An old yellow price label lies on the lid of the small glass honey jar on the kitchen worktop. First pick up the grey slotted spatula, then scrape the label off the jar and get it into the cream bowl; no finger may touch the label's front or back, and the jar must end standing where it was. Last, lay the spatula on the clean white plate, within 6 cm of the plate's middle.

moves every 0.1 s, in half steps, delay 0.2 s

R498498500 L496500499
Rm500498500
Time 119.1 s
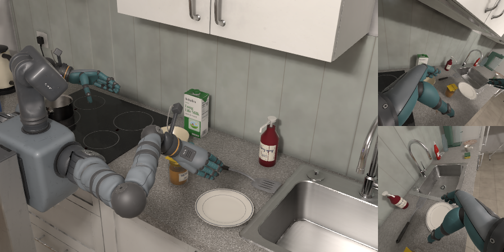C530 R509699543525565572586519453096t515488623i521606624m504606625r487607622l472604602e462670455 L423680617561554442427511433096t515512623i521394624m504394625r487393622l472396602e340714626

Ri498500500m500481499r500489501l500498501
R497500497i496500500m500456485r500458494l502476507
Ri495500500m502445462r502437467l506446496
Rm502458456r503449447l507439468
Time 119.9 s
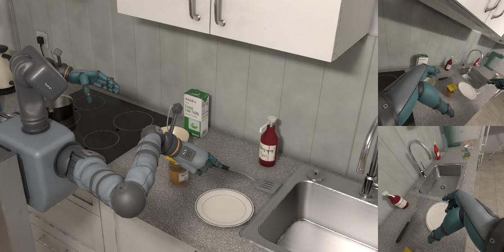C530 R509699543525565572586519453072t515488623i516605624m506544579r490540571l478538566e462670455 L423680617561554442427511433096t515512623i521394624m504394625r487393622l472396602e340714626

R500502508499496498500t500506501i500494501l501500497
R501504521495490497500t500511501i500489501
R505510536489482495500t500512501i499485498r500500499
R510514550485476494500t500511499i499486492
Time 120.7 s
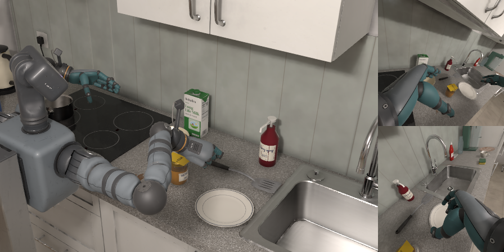C530 R511703556514573567595509470040t515507621i515581614m506544575r490540566l479539560e473674463 L423680617561554442427511433096t515512623i521394624m504394625r487393622l472396602e340714626

R509518556482470489500i500498500
R509518556484472490500t500503498
R509520554483472492500i500497499m500500499l500500499
R509520554483470492500i500500499
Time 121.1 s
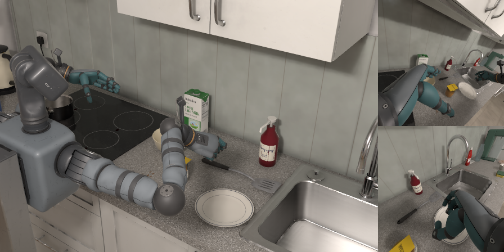C530 R514708570504582558600499494027t516518607i516575608m506544575r490540566l479539560e486689479 L423680617561554442427511433096t515512623i521394624m504394625r487393622l472396602e340714626

R508520551483470492500t500501500
R508518549484472490500i500501500
R508520549482472489500
R509520548482470491500m500500501
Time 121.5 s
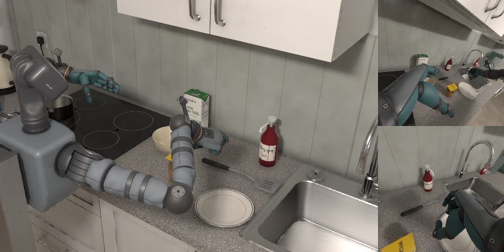C530 R516713581497588547598494517025t516519606i516575607m506544574r490540566l479539559e490697491 L423680617561554442427511433096t515512623i521394624m504394625r487393622l472396602e340714626

R509522546483470492500
R509522546483472492500
R510520544484472490500
R510520542484470490500
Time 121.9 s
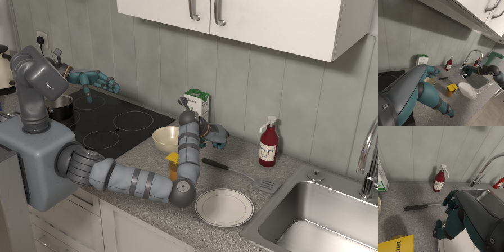C530 R519718592494594533592492539025t516520606i516575607m506544575r490540566l479539559e492700503 L423680617561554442427511433096t515512623i521394624m504394625r487393622l472396602e340714626

R511522540483470492500
R511522540483472492500
R511522538484472490500
R512522536484472490500
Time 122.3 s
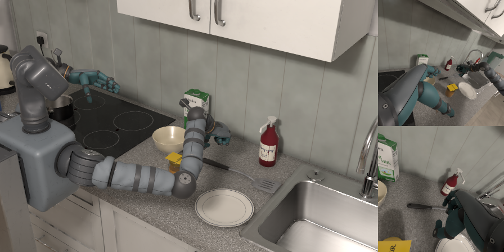C530 R522723601494598519580493559025t516520606i516575607m506544575r490540566l479539559e492701514 L423680617561554442427511433096t515512623i521394624m504394625r487393622l472396602e340714626

R516528537482472491500
R519540540482472491500
R519554540487476493500
R520564534491484494500
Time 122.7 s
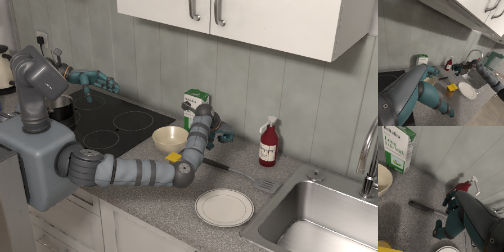C530 R526730609497600504565498576025t516520606i516575607m506544575r490540566l479539559e490700527 L423680617561554442427511433096t515512623i521394624m504394625r487393622l472396602e340714626

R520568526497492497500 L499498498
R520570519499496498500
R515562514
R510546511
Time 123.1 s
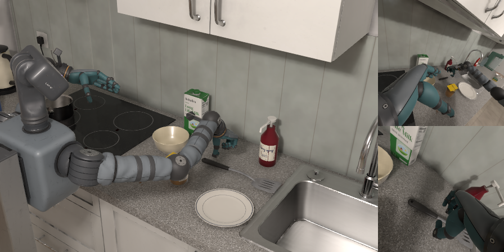C530 R531745616499600500558501581025t516520606i516575607m506544575r490540566l479539559e486703536 L423680617561554442427511433096t515512623i521394624m504394625r487393622l472396602e340714626

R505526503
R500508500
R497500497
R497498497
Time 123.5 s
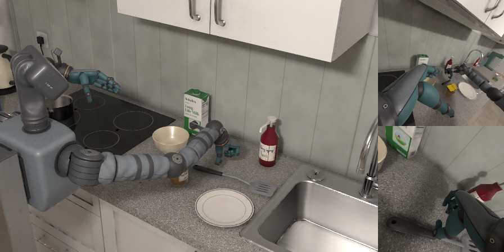C530 R533752617500600499558500581025t516520606i516575607m506544575r490540566l479539559e484704540 L423680617561554442427511433096t515512623i521394624m504394625r487393622l472396602e340714626

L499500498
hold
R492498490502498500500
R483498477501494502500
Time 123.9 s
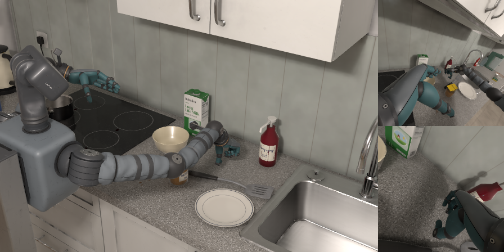C530 R533752617500600500558500581025t516520606i516575607m506544575r490540566l479539559e484705540 L423680617561554442427511433096t515512623i521394624m504394625r487393622l472396602e340714626

R474500463503490505500e519510449
R467498451503486505500
R461500443503484505500
R459500442505482505500
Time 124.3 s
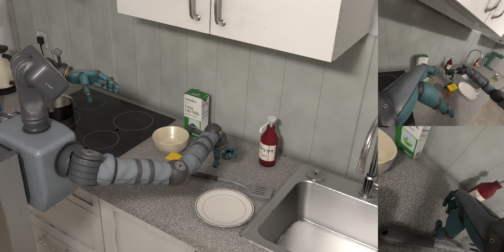C530 R528752611498600501553500585025t516520606i516575607m506544575r490540566l479539559e488707529 L423680617561554442427511433096t515512623i521394624m504394625r487393622l472396602e340714626

R465500450502484507500
R474500463501488504500
R483498477501492502500
hold
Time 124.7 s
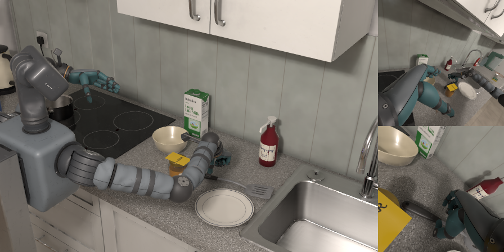C530 R521752600494600503543500590025t516519606i516575607m506544575r490540566l479539559e490709515 L423680616561554442427511433096t515512623i521394624m504394625r487393622l472396602e340714626

hold
hold
hold
hold
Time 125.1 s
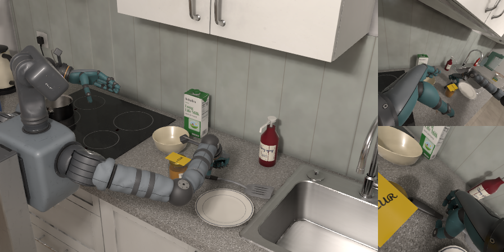C530 R520752599494600503541500591025t516520606i516575607m506544575r490540566l479539559e490709513 L423680617561554442427511433096t515512623i521394624m504394625r487393622l472396602e340714626

R497498497
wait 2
R497502497
R499514498t501504500i501495500
R500528500
R500534500
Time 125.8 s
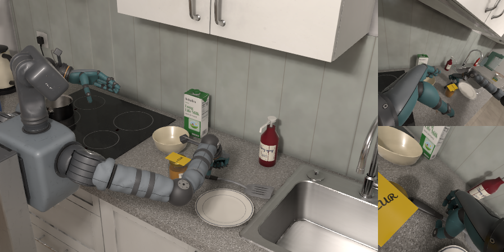C530 R520753599494600503541500591025t516520606i516574607m506544575r490540566l479539559e490709513 L423680617561554442427511433096t515512623i521394624m504394625r487393622l472396602e340714626

R500532500498500500500i500495500
R499526498
R496518499500500500500t500502500i500495500
Rt500503500i500495500
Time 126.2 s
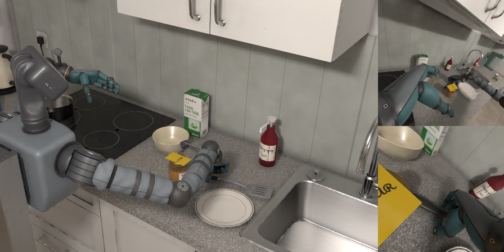C530 R520760599493600502541501591017t517524606i517568607m506544575r490540566l479539559e489712514 L423680617561554442427511433096t515512623i521394624m504394625r487393622l472396602e340714626

R498502500t500504500
Rt501504500i501495500
Rt501504500i501495500
Ri501495500
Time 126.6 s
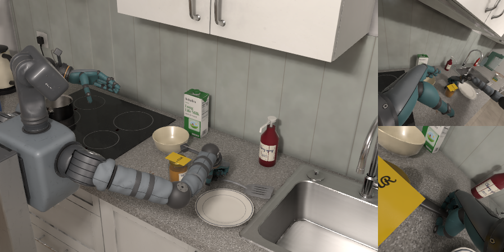C530 R520762599493600502541501591012t517527606i518563608m506544575r490540566l479539559e489713514 L423680617561554442427511433096t515512623i521394624m504394625r487393622l472396602e340714626

Rt500499499i500499499
Rt500502498i500498498m500500498r500500499
R499498498t500505497i500496497m500500497r500500497l500500497
R505494497500492500500t500506498i501495498m500500497l501500497
R511492497500484500500t500505499i501494498m500500497r500500497
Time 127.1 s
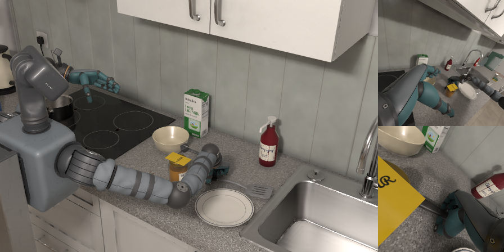C530 R520762599493600502541500591008t518529606i518560607m506544574r490540565l479539559e489713514 L423680617561554442427511433096t515512623i521394624m504394625r487393622l472396602e340714626

R516492496500474498500i501493497m500500497r500500497l501501498
R520496493499466496500t500504498m500500497l500500498
R521498491499464494500m500500497r500500497l500500498
R517498490500464492500m500500497r500500497l500500498
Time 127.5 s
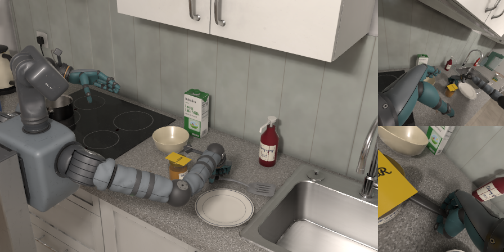C530 R524761599494600501527501596006t518531607i518561608m506544570r490540562l479540556e489711518 L423680617561554442427511433096t515512623i521394624m504394625r487393622l472396602e340714626

R514498487500464492500
R510496484500464490500m500500497r500501497l500501498
R507498481501464486500
R505498479501464486500m500500497l500501498
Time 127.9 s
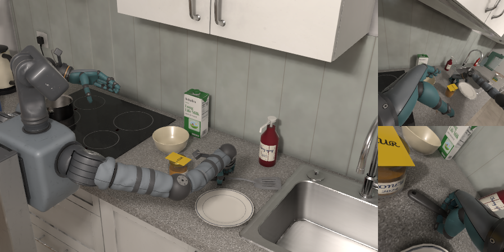C530 R528761596499600500500500600006t518531606i518561608m506544566r490540559l479540553e489710522 L423680617561554442427511433096t515512623i521394624m504394625r487393622l472396602e340714626

R504498476502466484500
R501498478502468484500m500501498r500502499l500501499
R499500479503476488500
R498500485502484492500
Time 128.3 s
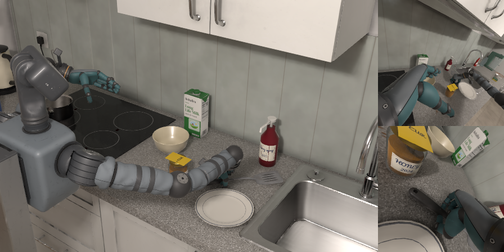C530 R530761592510599503474500597006t518531606i518561608m506544563r490541557l478541551e489710521 L423680617561554442427511433096t515512623i521394624m504394625r487393622l472396602e340714626

R498500491501492496500
hold
hold
R496496499500500498500
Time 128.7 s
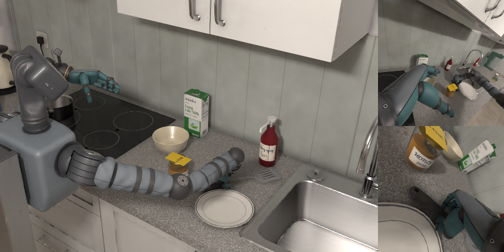C530 R531761590514599505464500593007t518531606i518561608m506545562r490543556l478542551e489710520 L423680617561554442427511433096t515512623i521394624m504394625r487393622l472396602e340714626

hold
hold
hold
hold
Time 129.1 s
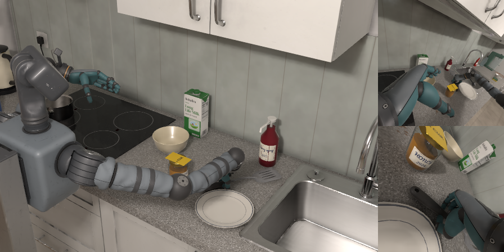C530 R531761590515599505464500593007t518531606i518561608m506545562r490543556l478542551e489710520 L423680617561554442427511433096t515512623i521394624m504394625r487393622l472396602e340714626

hold
R494498499
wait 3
Rt500502499i501496499
Rt499500500i500499500
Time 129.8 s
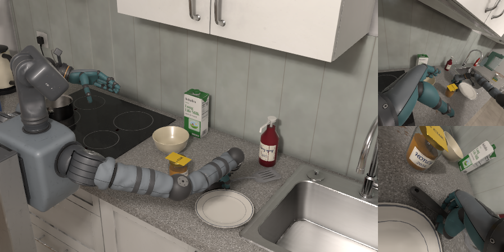C530 R530761590515599505464500593007t518531606i518561608m506545562r490543556l478542551e489710520 L423680617561554442427511433096t515512623i521394624m504394625r487393622l472396602e340714626

Rt500499500i500501500
Rt500498500i500501499
Rt500497500i500502499
Rt500496500i500502499
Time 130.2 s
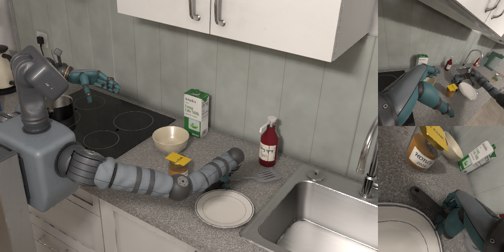C530 R530761590515599505464500593009t518530607i518563608m506545562r490543556l478542551e489710520 L423680617561554442427511433096t515512623i521394624m504394625r487393622l472396602e340714626

Rt499491500i499509500m500499504r500500503l500499503
Rt497489499i498511500m500498507r500499504
Rt497488500i499509500m500499509r500497504l501498506
Rt499490499r500498505
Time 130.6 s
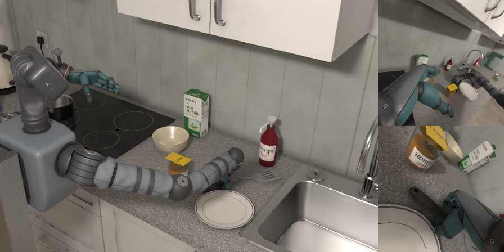C530 R530761590515599505464500593020t517522606i517571608m506544566r490542558l478541553e489710520 L423680617561554442427511433096t515512623i521394624m504394625r487393622l472396602e340714626

Ri500501500m500500505r499500504l500500503
Rt502496499m500500503r500500504l500500502
Rt502498498r500500502l500500502
Rt502499498r500500502l501499502
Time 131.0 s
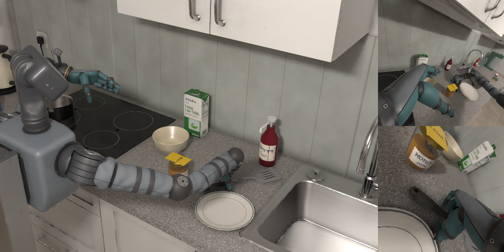C530 R530761590515599505464500593030t516514607i516575608m506543574r490540564l478540558e489710520 L423680617561554442427511433096t515512623i521394624m504394625r487393622l472396602e340714626

R496488499500502500500t502500498
R494470499502504500500t500501499
R491450496505514497500t500503499
R485436494508526494500e510484443
R481430493510532492500t500503500
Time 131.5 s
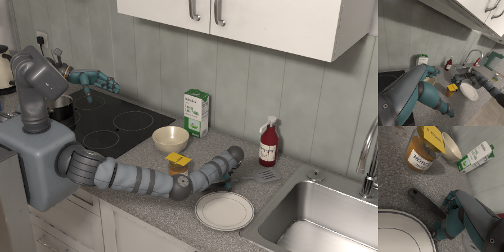C530 R530757590515599506467500594028t517516607i516575608m506543574r490540566l479539560e490709516 L423680617561554442427511433096t515512623i521394624m504394625r487393622l472396602e340714626

R479432493510534494500
R483450496511542497500
R490476500514552501500t499500500
R496494499515564506500
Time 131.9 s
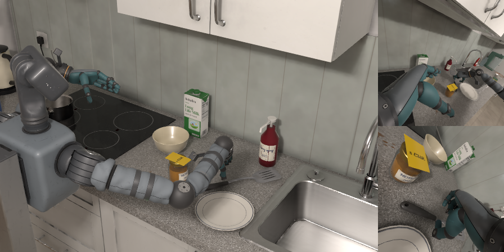C530 R527744589521597508487495599025t517519607i516575608m506543574r490540566l479539560e491705505 L423680616561554442427511433096t515512623i521394624m504394625r487393622l472396602e340714626

R498500500517572508500e494516492
R496500499519578507500
R496498501521584507500
R500496500521590507500
